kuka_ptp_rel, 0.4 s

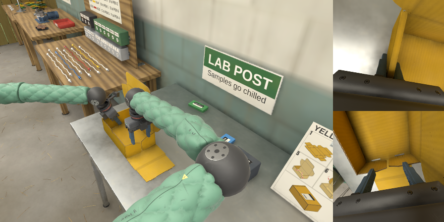R joints 106 21 -106 98 103 -78 -3, 753 63 86, 1 0 -100, 97 -23 1, 68. L joints 89 58 -93 109 73 -68 41, 813 298 23, 38 -10 -92, -24 -97 1, 10. Torso joints 484. Base. Camera 245 -524 787, 62 53 -59, 64 -77 -1

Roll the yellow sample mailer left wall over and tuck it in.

R: PTP_REL {A1 0.21, A2 0.25, A3 0.09, A4 0.62, A5 -0.12, A6 0.06, A7 0.39}
R: GRIP(68.5)
L: PTP_REL {A1 0.04, A2 0.19, A3 0.16, A4 0.54, A5 -0.27, A6 -0.20, A7 0.34}
L: GRIP(9.5)
SET_torso({t1 1.0})
